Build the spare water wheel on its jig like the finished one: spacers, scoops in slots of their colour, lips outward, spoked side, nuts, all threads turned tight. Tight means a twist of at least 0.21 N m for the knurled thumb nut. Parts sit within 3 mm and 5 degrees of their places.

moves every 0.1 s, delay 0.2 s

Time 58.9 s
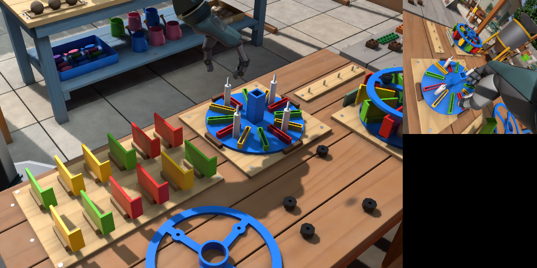C539 R507630465498600502595502470071t515505625i522591627m504591626e408530490

R475500447500506504500
R473500447500507504500
R472500448500507504500
R471500450500506504500
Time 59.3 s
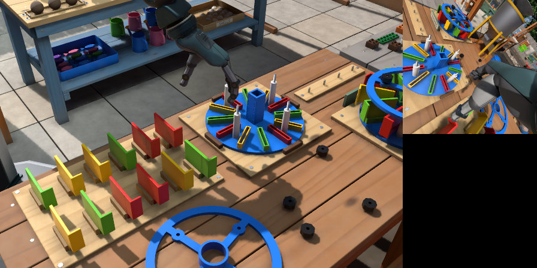C539 R497630443493600502592508461096t515489623i522604625m504604626e404530481

R469500451500506504500
R467500452501507504500
R465500453501507504500
R463500454501506504500
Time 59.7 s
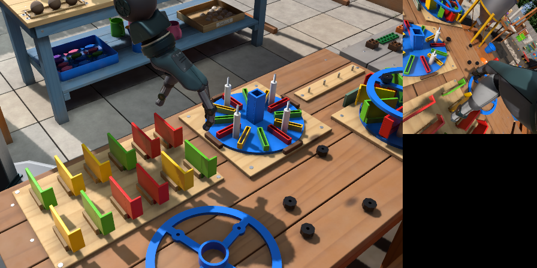C539 R484629423487599504587513452096t515489623i522604625m504604626e399530472

R462500456501506504500
R460500457501506504500
R459500458502506504500
R457500460502507504500
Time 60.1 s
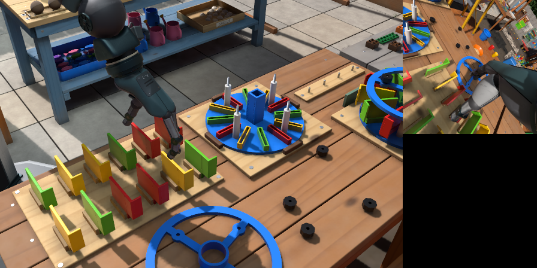C539 R468630404482598507581519444096t515489623i522604625m504604626e393530463

R456501462502507504500
R455501463502506504500
R454502465502506504500
R457510469502506503500
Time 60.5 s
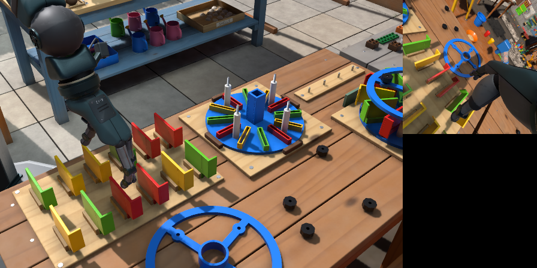C539 R450630388477597512574525437096t515489623i522604625m504604626e386530455

R464523476501505502500
R475530484501503502500
R487529491
R495521497
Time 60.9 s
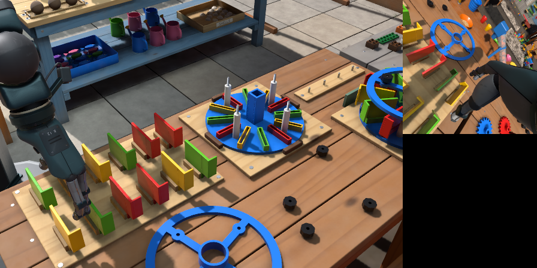C539 R435638378474595516568529433096t515489623i522604625m504604626e381535448

R498510499
hold
hold
hold
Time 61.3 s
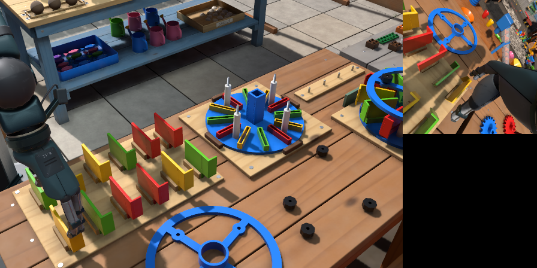C539 R434643377474595516568530433096t515489623i522604625m504604626e381539447

R500508500
R501517500
R501522500
R501523499
R501520499
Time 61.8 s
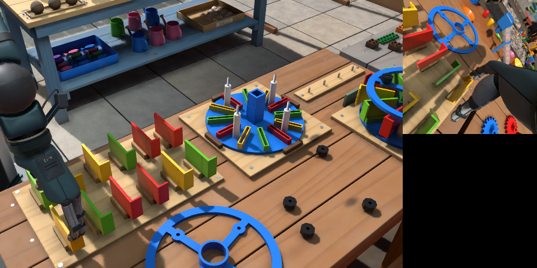C539 R434647377474595516568530433096t515489623i522604625m504604626e381541446

R501515499
R500509500
hold
hold
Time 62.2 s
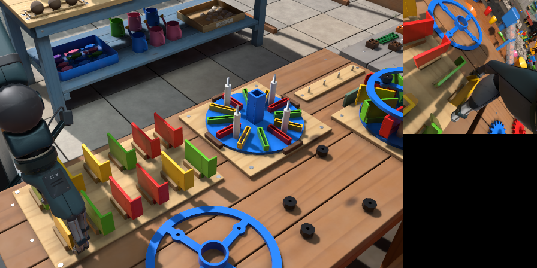C539 R434655377474595516568530433096t515489623i522604625m504604626e382548445

Rt500508501i500495501m500495500
Ri500488501m500489500
Ri500488501m500489500
Rt500504501i499499501m500501500
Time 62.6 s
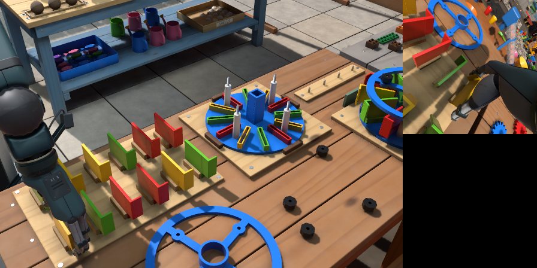C539 R434656376474595516568530433093t515493624i521601625m504601626e382549445

Rt500514503i499497502m500503500
Rt501523503i499492502m501500500
Rt500522502i500486502m500495500
hold
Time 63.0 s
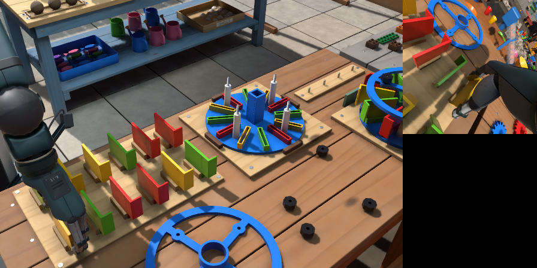C539 R434656377474595516568530433089t515495625i521600626m504598626e382549445

Ri500487502m500497500
R500500501500500500500m500499500
hold
R500498501
R500484501
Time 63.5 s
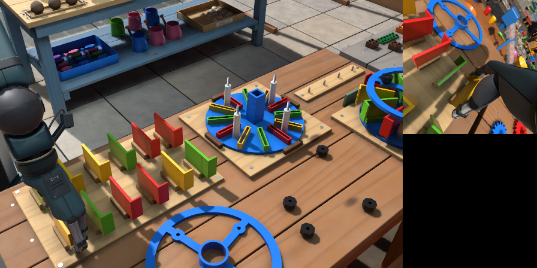C539 R434656376474595516568529432088t515494624i521599626m504596626e382548445

R500467500
R501453500
R501447500501500500500
R500445500503501501500
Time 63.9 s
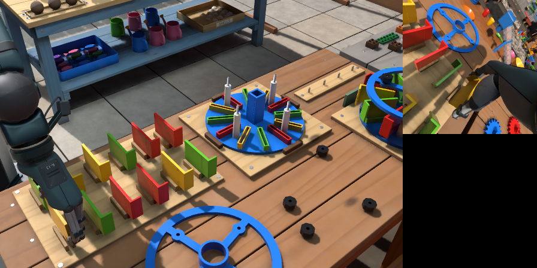C539 R434644377474595516568529433088t514494624i521598626m504596626e381540447

R500449500505502503500
R500465500506502503500t503523502i499490501
R501482500506502504500
hold
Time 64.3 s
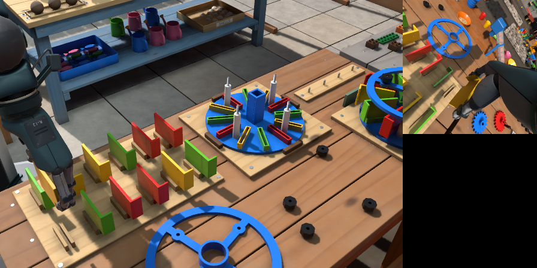C539 R434625377473594520566534433088t514494624i521598626m504596626e379532449

hold
hold
hold
R500500500
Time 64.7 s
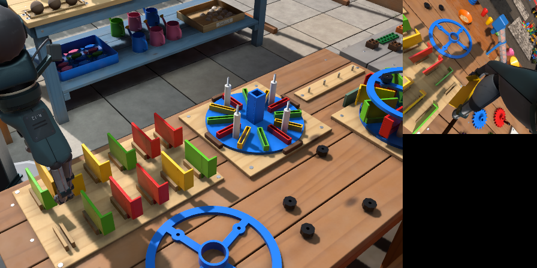C539 R434622377470592525564539433088t515494624i521599626m504596626e380533448

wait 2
B506500507
B516500520
B528501535
R504501501 B538502549
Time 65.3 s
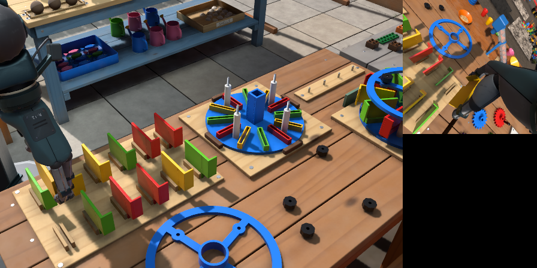C539 R435622377470592525564538434088t515494624i521599626m504596626e381533448

B547503559
R501500501 B553503566
R501500501 B557504571
Rt503523502 B559504574
